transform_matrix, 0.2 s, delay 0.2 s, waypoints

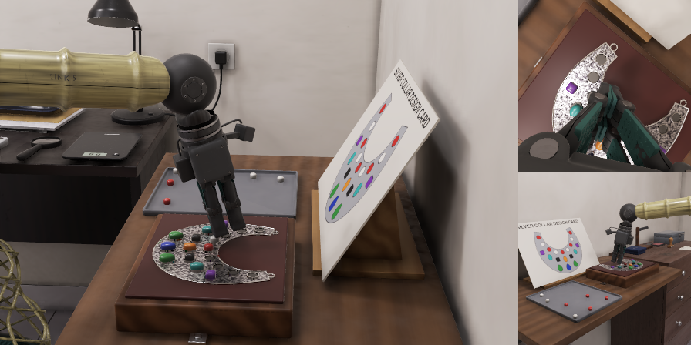R 851 -333 925, 22 12 -97, 50 -86 0, 0. Base. Camera 1123 -1292 1380, -21 91 -35, 97 23 1
matrix: 0.837 0.502 0.218 0.851 0.487 -0.865 0.125 -0.333 0.251 0.002 -0.968 0.925; gripper: 0.000
base: 0.000 0.000 0.000

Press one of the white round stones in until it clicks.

matrix: 0.844 0.490 0.218 0.851 0.474 -0.872 0.122 -0.333 0.250 0.000 -0.968 0.926
base: 0.000 0.000 -0.001
